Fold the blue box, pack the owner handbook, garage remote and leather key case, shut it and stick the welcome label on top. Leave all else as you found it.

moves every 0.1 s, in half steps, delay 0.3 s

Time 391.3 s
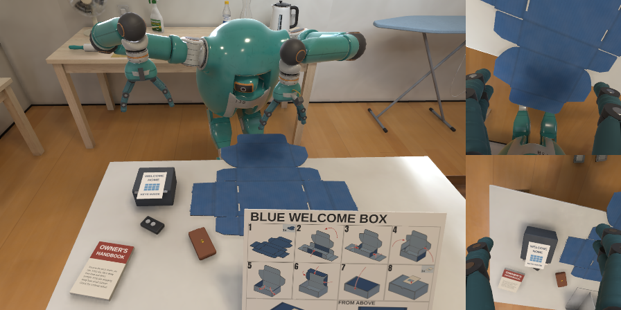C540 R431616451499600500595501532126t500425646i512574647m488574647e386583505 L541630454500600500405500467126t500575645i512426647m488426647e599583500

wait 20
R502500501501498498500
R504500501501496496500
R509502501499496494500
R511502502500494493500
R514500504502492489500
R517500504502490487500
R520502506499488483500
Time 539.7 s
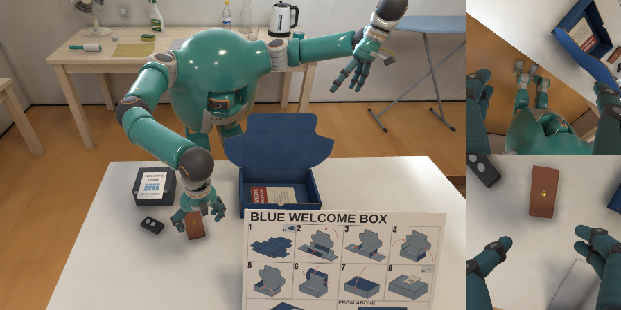C540 R478655369492598515589500546080t500451645i512547647m488548646e434602416 L587599457471595491430472434126t500575646i512426646m488426646e619586522

R486510529500510500500e453498503
R471518555500520500500
R463524569502524501500
R464522567503522499500
R477512542503514499500
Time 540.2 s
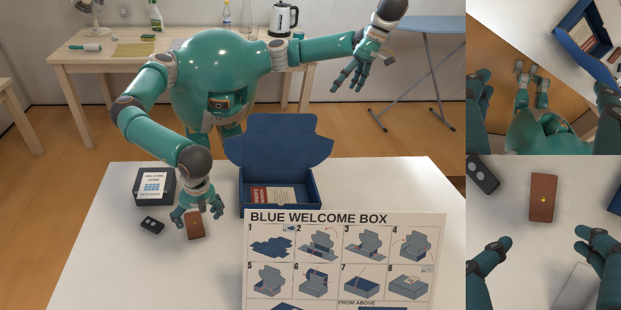C540 R476657373492599515591501541080t500451645i512547647m488548646e430602416 L587599457471595491430472434126t500575646i512426646m488426646e619586522

R493504515
hold
hold
R502534501500500500500
R502568501
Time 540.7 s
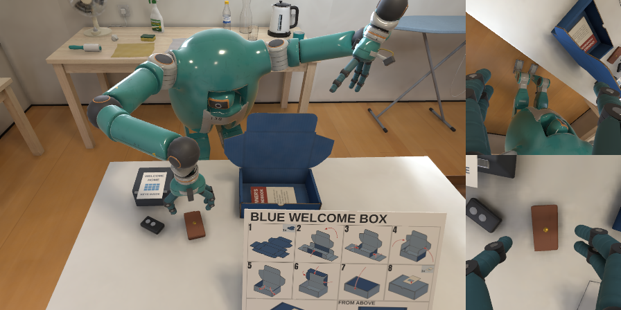C540 R470660384494598517596501529080t500451645i512547647m488548646e413604418 L587599457471595491430472434126t500575646i512426646m488426646e619586522

R502576501
R501566498e503522499
R500550500
R500534500
R500520500
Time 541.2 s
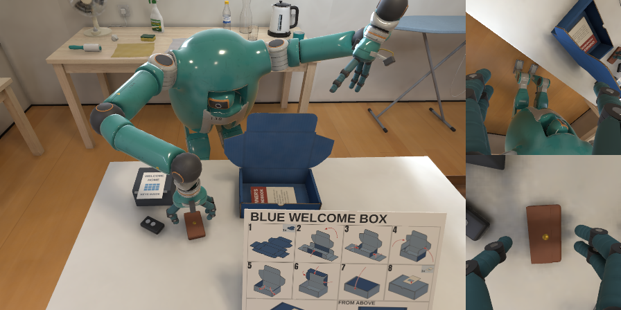C540 R471673385494598517596501529080t500451645i512547647m488548646e414609418 L586599457471595491430472434126t500575646i512426646m488426646e619586522

hold
hold
hold
R498504499t500508500i500492500m500490501
R498502499t500512500i500488500m500487501
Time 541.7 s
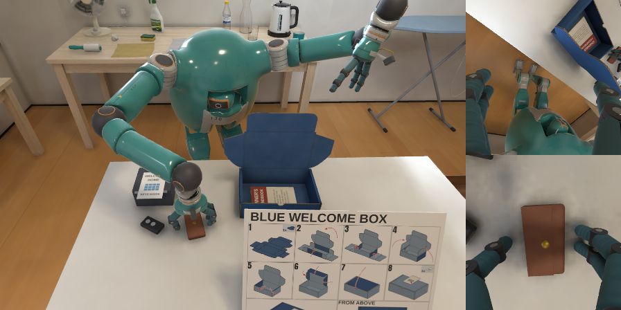C540 R471679385495598517596500530079t500451645i512547647m488548646e414612418 L586599457471595491430472434126t500575646i512426646m488426646e619586522

Ri500488500
R498502499t500510500i500488500m500488500
Rt500510500i500495500m500488500
R497500501t500505500i500495500m500489500
Rt500499500i500499500m500495500
Rt500501500i500499500m500499500
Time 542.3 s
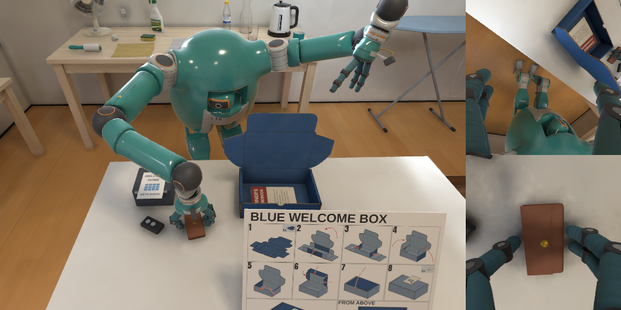C540 R471679385495598517596500530057t500463646i512534647m488539647e414612418 L587599457471595491430472434126t500575646i512426646m488426646e619586522

Rt500509498i500495499m500496499
Rt500517496i500490498m500491498
Rt500520495i500486497m500486497
Rt500518495i500485496
Ri500484496m500485497
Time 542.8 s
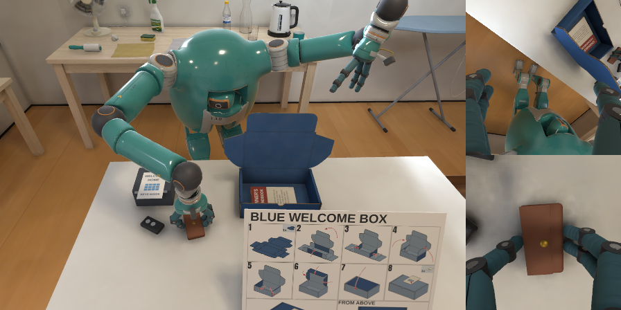C540 R471679385495598517596500529049t500467646i512533647m488533647e414612418 L586599457471595491430472434126t500575646i512426646m488426646e619586522

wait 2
R501466498
R501432498
R502408501498500499500
R504404505
R522408510500502500500
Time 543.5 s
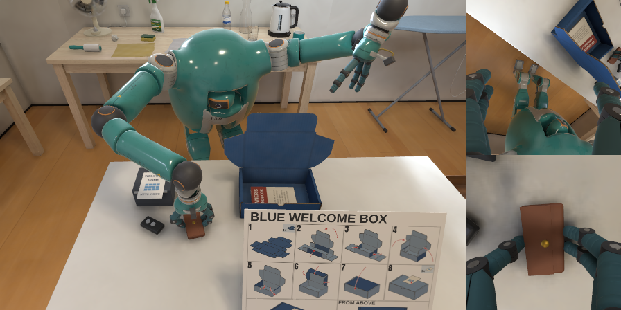C540 R471676385494598517596500529046t500469645i512532647m488533646e414611418 L586599457471595491430472434126t500575646i512426646m488426646e619586522

R546422521503506499500e535462494
R571448530503508499500
R586474537502510501500
R594490539500512500500
R594492539500512500500
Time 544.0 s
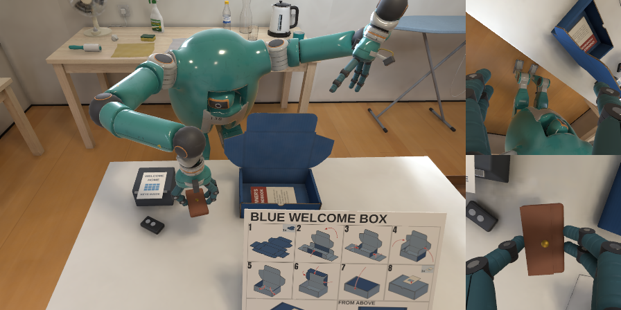C540 R476652387496599517596500527046t500469645i512532647m488533646e417601418 L586599457471595491430473434126t500575646i512426646m488426646e619585522

R592494538500512500500
R594494539500512500500e573496502
R595494541501512498500e578494505
R594494539501512498500e577496510
R592494538500512500500e580492516
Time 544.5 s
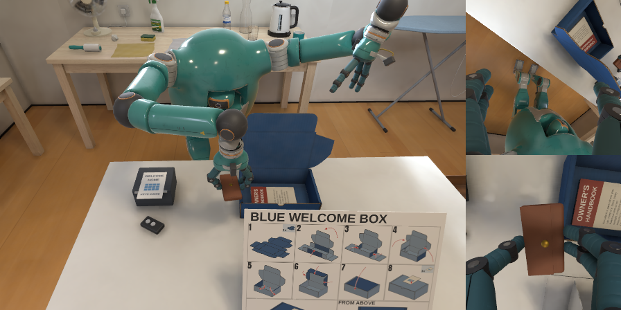C540 R501648397497599517599500517046t500469645i512532647m488533646e435600416 L586599457471595492430473434126t500575646i512426646m488426646e619585522

R591498540500512500500
R590502537501510498500
R586516532501508498500
R579530525
R563538520
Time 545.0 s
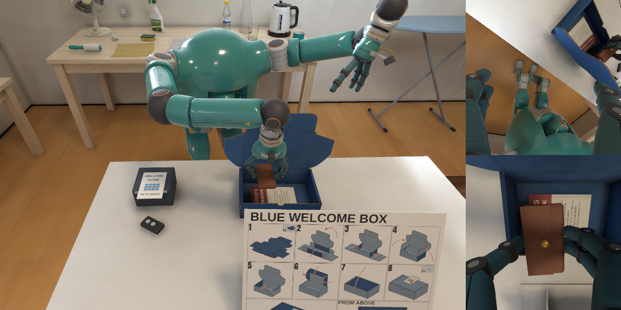C540 R524647406498598517600501507046t500469645i512532647m488533646e457598419 L586599457471595491430472434126t500575646i512426646m488426646e619585522

R537528512
hold
hold
hold
R501524496
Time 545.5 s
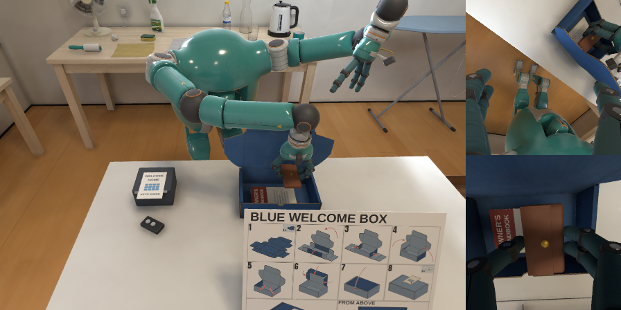C540 R545654413500598518600500502046t500469645i512532647m488533646e475602427 L587599457471595492430473434126t500575646i512426646m488426646e619586522

R498548492
R497562493e499526497
R499562497
R502554501
R500546500
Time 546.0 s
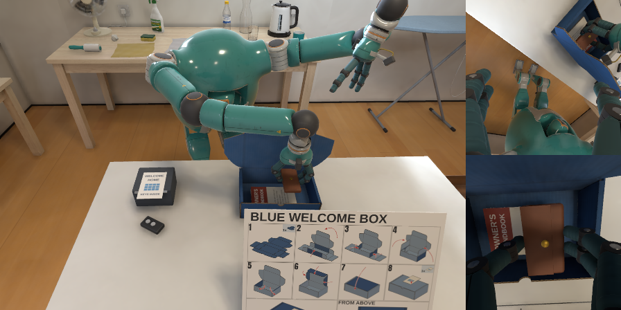C540 R545659412500598518600500502046t500469645i512532647m488533646e475605426 L587599457471595491430472434126t500575646i512426646m488426646e619586522

R501538498
R500532500
R500516500
hold
hold
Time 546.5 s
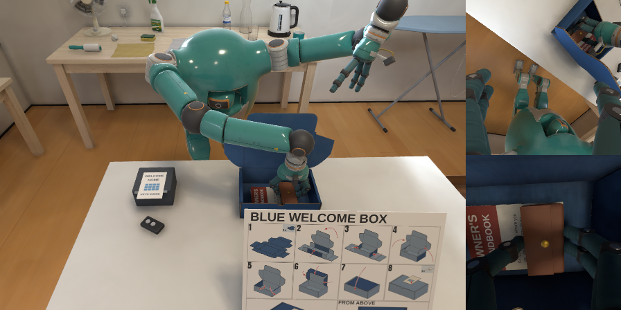C540 R545673412500598518600500502046t500469645i512532647m488533646e475612427 L586599457471595491430472434126t500575646i512426646m488426646e619585522

R500502500t500514497i500488498m500489498
Rt500505499i500496499m500496499
R500500500t500499500i500501500m500501500
Rt500498500i500502500m500502500
Rt500497500i500503500m500503500
Rt500496500i500504500m500504500
Rt500492500i500506500m500506500
Rt500494500i500504500m500504500
hold
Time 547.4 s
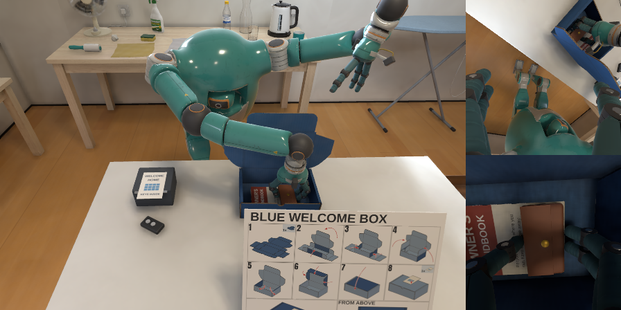C540 R545675412500598518600500502052t500466645i512535647m488536646e475613427 L586599457471595491430472434126t500575646i512426646m488426646e619585522

hold
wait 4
R500478500t500501500i500499500m500499500
R500454500t500509499i500493499m500494500
R500430500t500503500i500497500m500497500
R499414502t500508499i500494499m500494499
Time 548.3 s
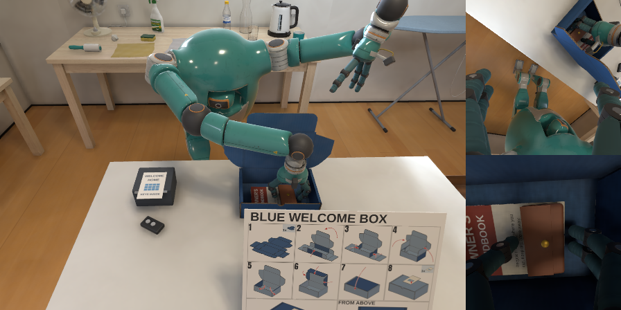C540 R545675412500598518600500502063t500459645i512540647m488540646e475613427 L586599457471595491430472434126t500575646i512426646m488426646e619585522

R497406501t500499500i500499500m500499500e504444501
R489408498
R461426487
R433442475
R416454467499502502500
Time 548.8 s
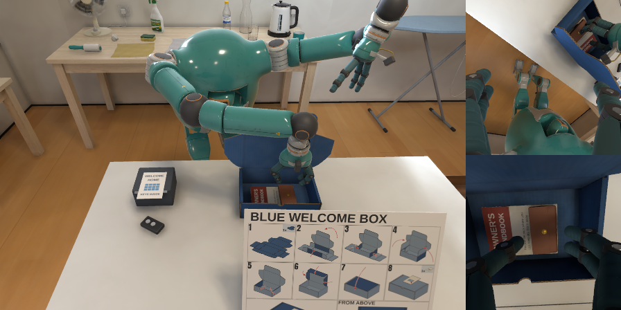C540 R545659412500598518600499502051t500466645i512534646m488535646e474603426 L586599457471595491430472434126t500575646i512426646m488426646e619585522

R410460466498508503500e420478472
R409470467497522508500e422480478
R412480467495536511500e427480484
R420490469493546515500
R426494471492552516500
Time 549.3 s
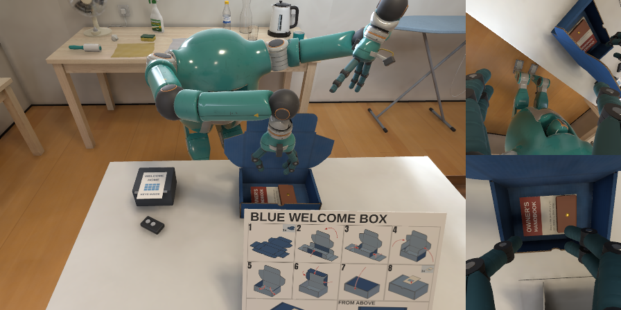C540 R527640406500599516600500499054t500464645i512534646m488535646e458595420 L586599457471595491430472434126t500575646i512426646m488426646e619586522

R431500474491554518500
R432498472491554518500
R434498474492554516500e460476503
R434500474492554516500e463470505
R434498474489554517500e463480505
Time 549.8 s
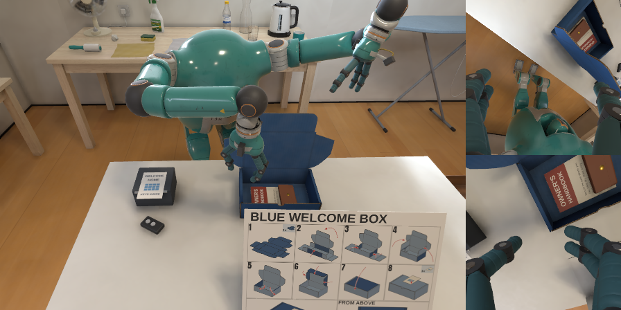C540 R505637398492599510590511457054t500464645i512534646m488535646e441591417 L586599457471595491430472434126t500575646i512426646m488426646e619586522

R432500472489554517500e467490503
R434498474490552515500e471482505
R432498472492552516500e473476509
R434498474492554516500e477484506
R432500472490554515500e476494504
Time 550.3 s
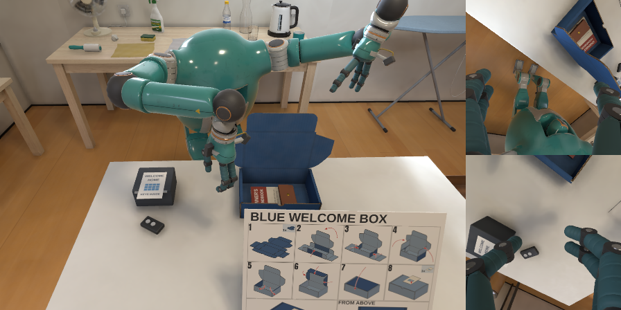C540 R486637391481598507554517418054t500464645i512534646m488535646e430586418 L586599457471595491430472434126t500575646i512426646m488426646e619586522

R433500471489554517500e480482509
R433500471489552517500e487484506
R435500472490552515500e486494503
R432508472492552516500
R435528475492550516500
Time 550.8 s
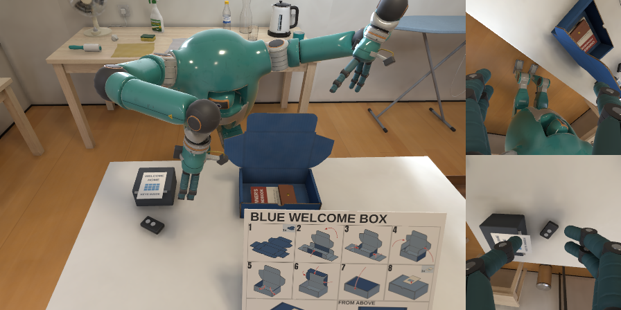C540 R467637383471595511505513401054t500464645i512534646m488535646e423582420 L586599457471595491430472434126t500575646i512426646m488426646e619586522

R443554477491544513500
R464580489495526508500
R485588497498510503500
R497560501
hold
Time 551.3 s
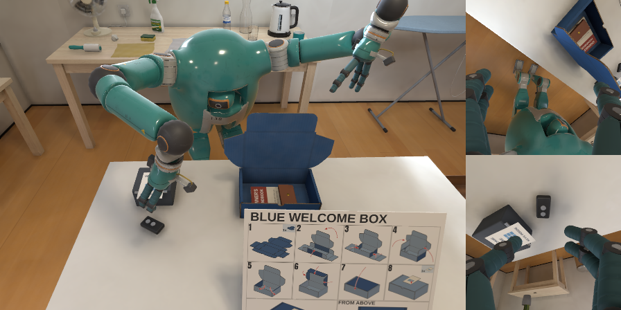C540 R450642377464592518458501409054t500464645i512534646m488535646e419584420 L586599457471595491430472434126t500575646i512426646m488426646e619586522

hold
hold
R493530507499500494500e480500506
R486562515497500491500
R480574516495500492500
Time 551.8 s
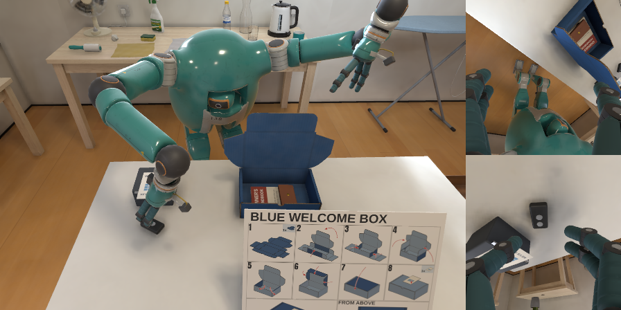C540 R448655377463591519454500411054t500464645i512534646m488535646e418590419 L587599457471595491430472434126t500575646i512426646m488426646e619586522

R480570516495498492500
R483560515
R484550513
R487540508
R492532505
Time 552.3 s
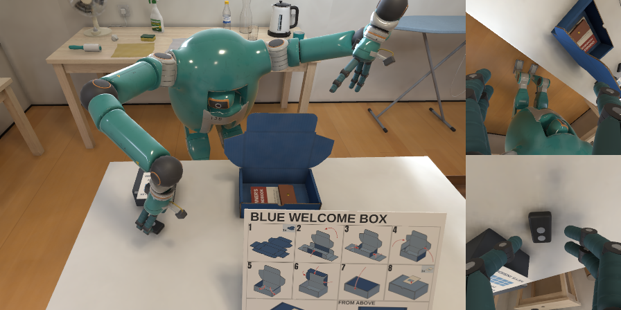C540 R444669380469594516455500411054t500464645i512534646m488535646e411593420 L586599457471595491430472434126t500575646i512426646m488426646e619585522

R496518502
R499508502i500501501
hold
hold
R499506502t500508500i500493501m500492500
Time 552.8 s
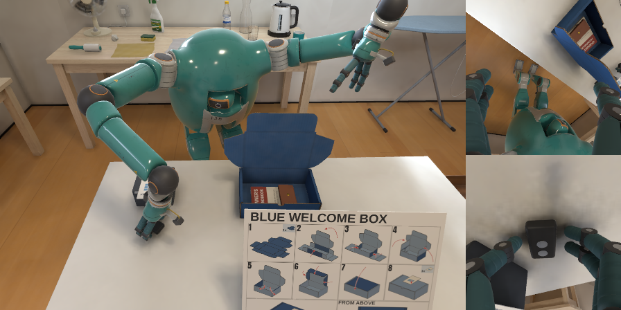C540 R441678382469594515455499411054t500464645i512534646m488535646e408597421 L586599457471595491430472434126t500575646i512426646m488426646e619585522

R499502502t500511500i500489501m500488500
Rt500512500i500489501m500488500
R501502503t500504500i500489500m500495500
Rt500499500i500495500m500501500
R499502502t500501500i500499500m500499500
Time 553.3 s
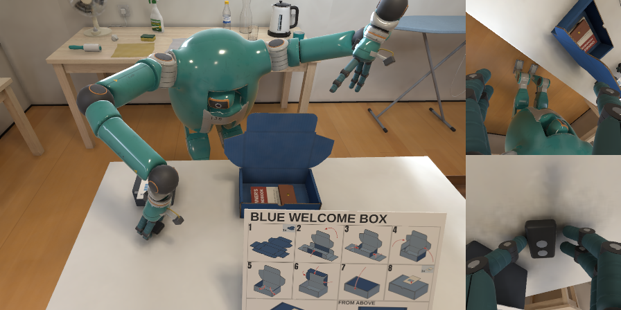C540 R441678382469594514455499411044t500470645i512532646m488529646e408597421 L587599457471595491430472434126t500575646i512426646m488426646e619585522

R499500502t500509498i500496499m500494499
Rt500516495i500490497m500489497
R500500500t500518494i500487496m500486496
Rt500514496i500489497m500488497
Rt500511497i500491498m500490498
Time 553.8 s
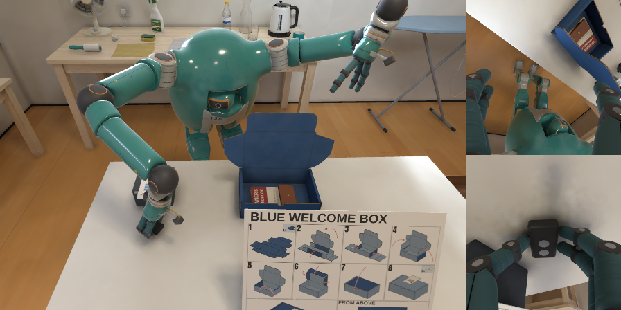C540 R441678382469594515455500411034t500475645i512527647m488525647e408597421 L587599457471595491430472434126t500575646i512426646m488426646e619585522

hold
hold
R509470494500502500500
R520438487
R528420482t500512497i500488497
R528416482
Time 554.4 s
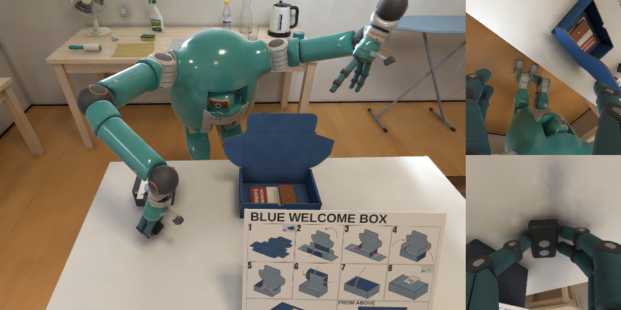C540 R441677382469594516455500411032t500476645i512526646m488525647e408597421 L586599457471595491430472434126t500575646i512426646m488426646e619585522

R525410483
R524412489500502500500
R545430508500516500500e533468500
R568456528500530500500
R583478537502538501500
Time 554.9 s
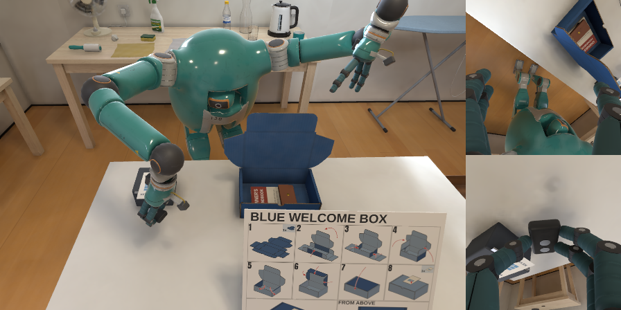C540 R449655377470594516454500411030t500477645i512527647m488522646e413590420 L586599457471595491430473434126t500575646i512426646m488426646e619585522

R588492541503542499500
R590498542503544499500
R589498543501544498500e547500494
R589500543500544500500e543496500
R589498543500544500500t500513495i500486496m500492497e545494501
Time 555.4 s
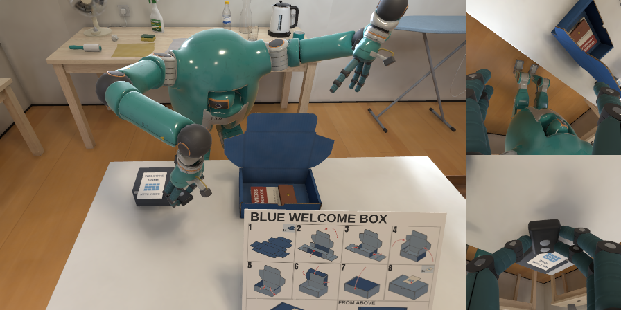C540 R469646385476594524429500430030t500477645i512527647m488522646e424586419 L587599457471595491430472434126t500575646i512426646m488426646e619586522

R590498542501544498500t500511496i500488497m500494498
R590498542501544498500
R589498543503544499500
R587498542503542499500
R586506539501536498500
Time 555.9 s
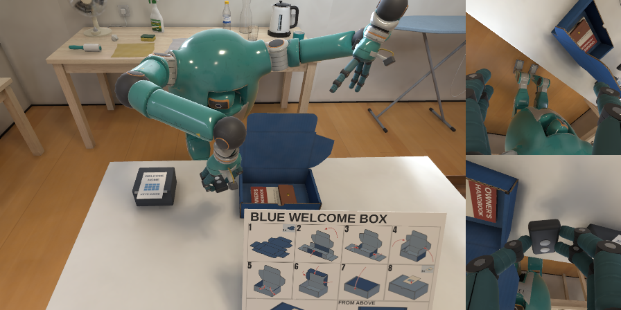C540 R494646397488594532407500464030t500477645i512527647m488522646e437586418 L586599457471595491430473434126t500575646i512426646m488426646e619586522

R580516535500528500500e551504507
R574532529500516500500e554512509
R565538521500508500500e554522509
R538528511e532518506
Re511506502
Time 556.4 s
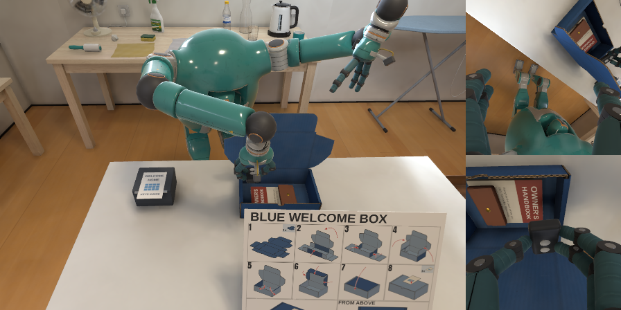C540 R517648407498594534400499496030t500477645i512527647m488522646e449587419 L586599457471595491430473434126t500575646i512426646m488426646e619586522

R500500500
hold
R501502498
R499524494
R499548490
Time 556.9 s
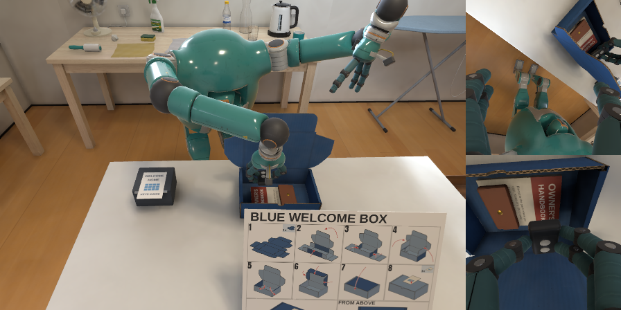C540 R524653409499594534400499498030t500477645i512527647m488522646e457591421 L586599457471595491430472434126t500575646i512426646m488426646e619586522

R500562493
R501564498
R500558500
R500550500e503522499
R498540499498500499500e501516498
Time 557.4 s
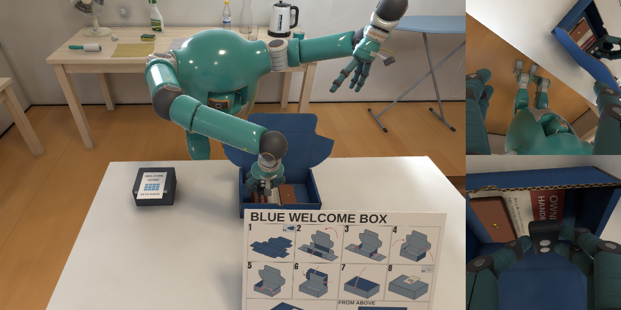C540 R524664408499594534400499498030t500477645i512527647m488522646e458596420 L586599457471595491430472434126t500575646i512426646m488426646e619586522

R500532500e503510499
R500518500e503508499
R500512500t500513496i500486496m500493499
Rt500515495i500485496m500492499
Rt500517494i500484495m500490499
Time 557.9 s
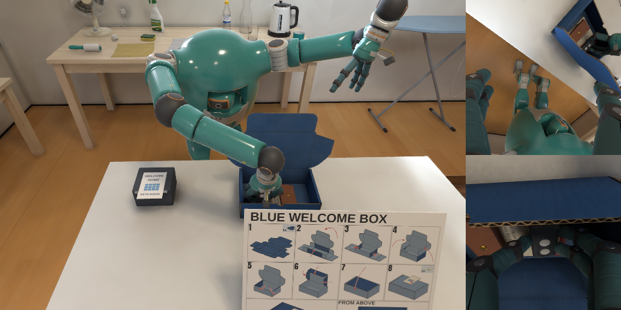C540 R524674408499594534400500498030t500477645i512527647m488522645e459601420 L586599457471595491430472434126t500575646i512426646m488426646e619586522

R501500498500500500500
hold
R500502500
hold
R500500500500500500500
hold
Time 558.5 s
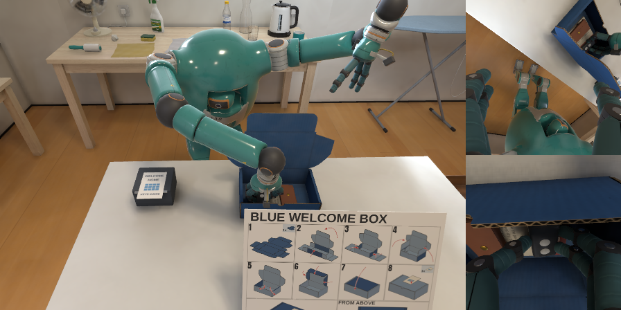C540 R524674408499594535400499498030t500477645i512526647m488522646e460602420 L586599457471595491430472434126t500575646i512426646m488426646e619586522

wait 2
Rt500516494m500491497
R500504500t500508498i500492498m500496499
R500510500498500499500t500499500i500501500m500501500
R499512502t500498500i500502500m500502500
Rt500498500i500503500m500503501
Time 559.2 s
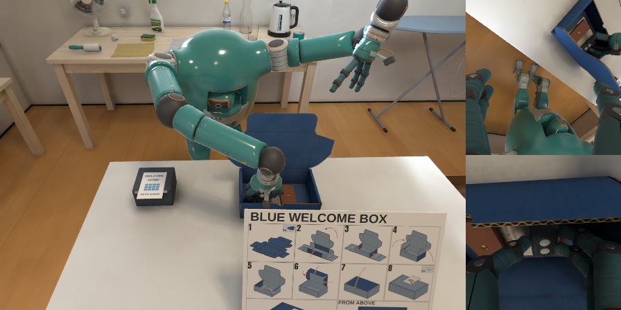C540 R524673408499594535400499498030t500477645i512526647m488521646e460602420 L586599457471595491430472434126t500575646i512426646m488426646e619586522

R500510500t500497500i500504500m500505501
Rt500492500i500507500m500512502
Rt500492500i500504500m500515502
Rt500495500m500514502
Rm500507501
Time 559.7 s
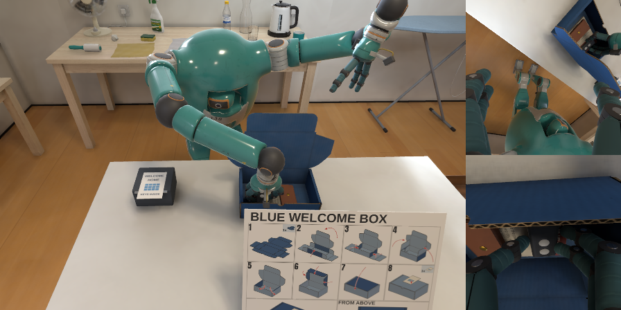C540 R524674408499594535400500498035t500473645i512530647m488521645e459602420 L586599457471595491430472434126t500575646i512426646m488426646e619586522

Rm500499500
hold
hold
R500504500m500498500
hold
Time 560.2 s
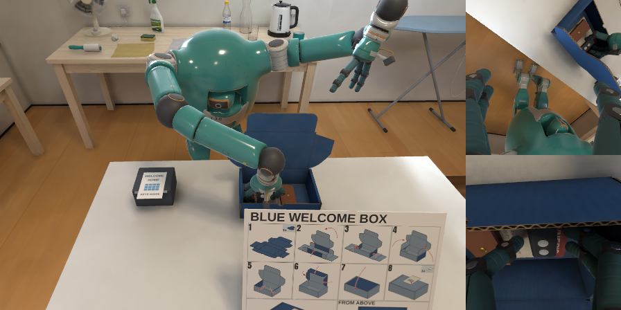C540 R524674408499594534400499498051t500466645i512533647m488535647e459602420 L586599457471595491430472434126t500575646i512426646m488426646e619586522

hold
R500482500
R500456500
R500428500
R499410502
R496402499i500499500e491446503
R485406497e487448506
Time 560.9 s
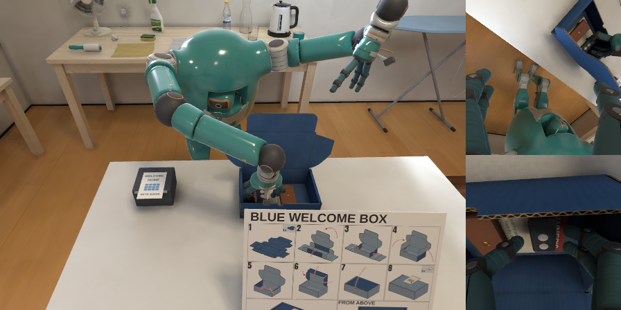C540 R524670408499594534400500498050t500466645i512534647m488533647e459600420 L587599457471595491430472434126t500575646i512426646m488426646e619586522

R455426485e461460498
R425444473500498500500e432466494
R410450466499490494500
R411456471499480490500
R427458484496466483500
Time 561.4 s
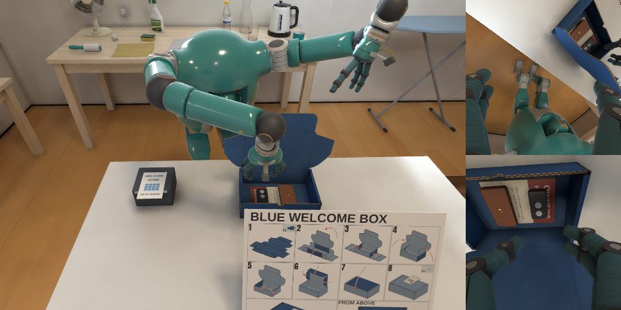C540 R520647407499594534400500498050t500466645i512533647m488533647e453587420 L587599457471595492430472434126t500575646i512426646m488426646e619586522

R445464493495454478500
R458468499493448474500
R467474503494448472500
R472476503496448473500
R472476503496448473500e461498505
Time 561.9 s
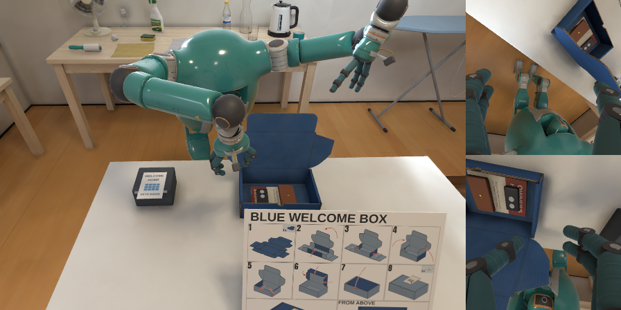C540 R500635401503595532403510479050t500466645i512533647m488533647e432582419 L586599457471595491430472434126t500575646i512426646m488426646e619586522

R473476504494448472500
R472476503494448472500
R472476503493448474500
R471476505493446474500
R473476504493446474500
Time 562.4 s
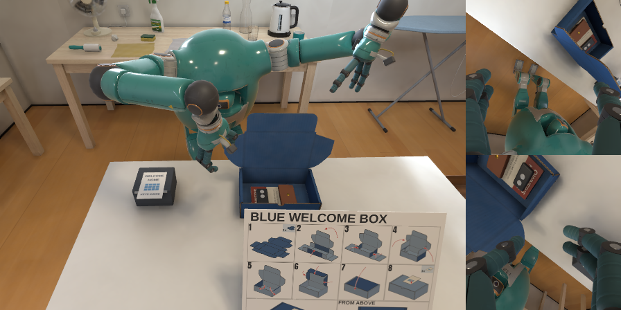C540 R491627402513594531434532432050t500466645i512533647m488533647e419582421 L587599457471595491430472434126t500575646i512426646m488426646e619586522

R473478504492446476500
R472476503491446477500e475498510
R473476504490446479500
R472474506487446480500
R472476506484446480500
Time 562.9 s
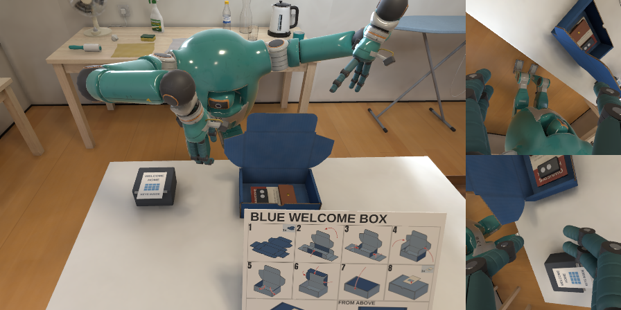C540 R484621403520592533484537408050t500466645i512533647m488533647e411584422 L586599457471595491430472434126t500575646i512426646m488426646e619586522

R472476503483446482500
R473476504480446482500
R475476505479448484500
R472476506477448485500
R472476506477446485500e477490514
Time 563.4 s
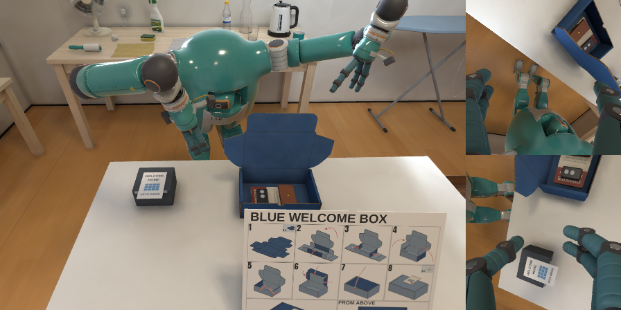C540 R476614404521592532538523410050t500466645i512533647m488533647e405584425 L586599457471595491430472434126t500575646i512426646m488426646e619586522

R473476504479448484500
R473476504479448484500
R473476504478448486500
R472476506477446485500
R472476506478446483500
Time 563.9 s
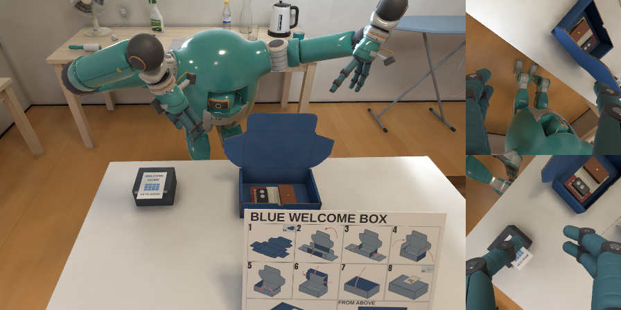C540 R469607405521595524579498438050t500466645i512533647m488533647e399582428 L586599457471595491430472434126t500575646i512426646m488426646e619586522

R472476506479448484500
R475478505480452487500
R484486502487470491500
hold
R500500500500498500500e498494503
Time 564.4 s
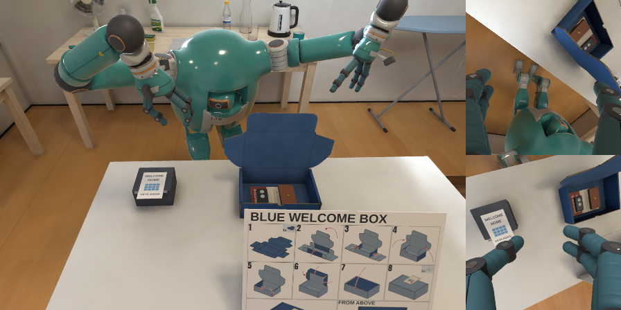C540 R462601407526595516596476486050t500466645i512533647m488533647e392583432 L586599457471595491430472434126t500575646i512426646m488426646e619586522

hold
hold
hold
B500503498
B501507493
